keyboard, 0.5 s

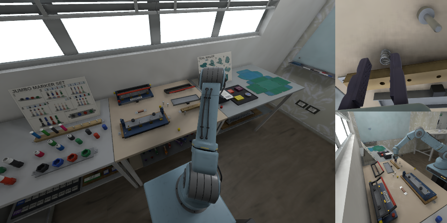R 291 642 672, 1 100 0, -92 1 -40, 29. Head -23 46. Camera 669, 0 72 70, 100 0 0

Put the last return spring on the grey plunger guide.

> f6 x18
